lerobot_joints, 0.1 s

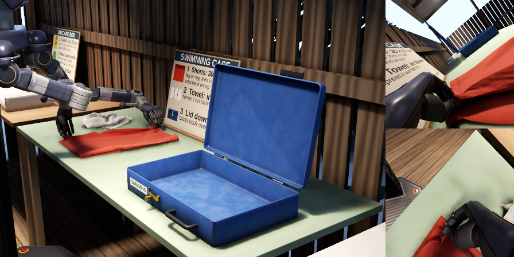R joints -31 65 -88 80 68 -76 -15, 183 190 35, 25 -35 -90, -52 73 -43, 0, tips 14 55 118, 22 46 122, 4 60 126, -13 50 122, -28 52 109. L joints 48 48 -40 36 102 -77 -99, 595 321 38, 33 -46 -83, -48 67 -56, 0, tips 17 -50 119, 22 -61 126, 4 -55 125, -12 -51 122, -28 -52 109. Torso joints 604. Base. Camera 793 -2045 716, 0 96 -28, 100 0 -1
{"right_j1.pos": -30.9, "right_j2.pos": 65.1, "right_j3.pos": -88.2, "right_j4.pos": 79.6, "right_j5.pos": 68.1, "right_j6.pos": -76.2, "right_j7.pos": -15.1, "right_grip.pos": 0, "right_thumb_x.pos": 13.7, "right_thumb_y.pos": 54.9, "right_thumb_z.pos": 117.9, "right_index_x.pos": 22.5, "right_index_y.pos": 45.9, "right_index_z.pos": 121.8, "right_middle_x.pos": 4.3, "right_middle_y.pos": 59.6, "right_middle_z.pos": 126.3, "right_ring_x.pos": -12.8, "right_ring_y.pos": 50.4, "right_ring_z.pos": 121.5, "right_little_x.pos": -28.0, "right_little_y.pos": 52.3, "right_little_z.pos": 109.3, "left_j1.pos": 48.4, "left_j2.pos": 48.0, "left_j3.pos": -39.6, "left_j4.pos": 35.9, "left_j5.pos": 102.0, "left_j6.pos": -77.3, "left_j7.pos": -98.6, "left_grip.pos": 0, "left_thumb_x.pos": 16.7, "left_thumb_y.pos": -49.6, "left_thumb_z.pos": 119.4, "left_index_x.pos": 21.9, "left_index_y.pos": -61.0, "left_index_z.pos": 126.4, "left_middle_x.pos": 3.7, "left_middle_y.pos": -54.8, "left_middle_z.pos": 125.0, "left_ring_x.pos": -12.4, "left_ring_y.pos": -50.8, "left_ring_z.pos": 121.9, "left_little_x.pos": -28.1, "left_little_y.pos": -52.1, "left_little_z.pos": 109.3, "t1.pos": 604.4, "forward.pos": 0.0, "left.pos": 0.0, "turn_left.pos": 0.0}

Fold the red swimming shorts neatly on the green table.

{"right_j1.pos": -30.9, "right_j2.pos": 65.1, "right_j3.pos": -88.2, "right_j4.pos": 79.6, "right_j5.pos": 68.1, "right_j6.pos": -76.2, "right_j7.pos": -15.1, "right_grip.pos": 0, "right_thumb_x.pos": 16.0, "right_thumb_y.pos": 42.9, "right_thumb_z.pos": 120.9, "right_index_x.pos": 20.7, "right_index_y.pos": 54.5, "right_index_z.pos": 123.4, "right_middle_x.pos": 4.1, "right_middle_y.pos": 59.5, "right_middle_z.pos": 124.3, "right_ring_x.pos": -12.8, "right_ring_y.pos": 61.4, "right_ring_z.pos": 122.5, "right_little_x.pos": -28.0, "right_little_y.pos": 61.3, "right_little_z.pos": 109.3, "left_j1.pos": 48.4, "left_j2.pos": 48.0, "left_j3.pos": -39.6, "left_j4.pos": 35.9, "left_j5.pos": 102.0, "left_j6.pos": -77.3, "left_j7.pos": -98.6, "left_grip.pos": 0, "left_thumb_x.pos": 15.9, "left_thumb_y.pos": -43.1, "left_thumb_z.pos": 120.4, "left_index_x.pos": 20.3, "left_index_y.pos": -56.1, "left_index_z.pos": 122.9, "left_middle_x.pos": 4.2, "left_middle_y.pos": -59.3, "left_middle_z.pos": 123.9, "left_ring_x.pos": -12.4, "left_ring_y.pos": -60.3, "left_ring_z.pos": 121.9, "left_little_x.pos": -28.6, "left_little_y.pos": -61.3, "left_little_z.pos": 109.3, "t1.pos": 604.4, "forward.pos": 0.0, "left.pos": 0.0, "turn_left.pos": 0.0}
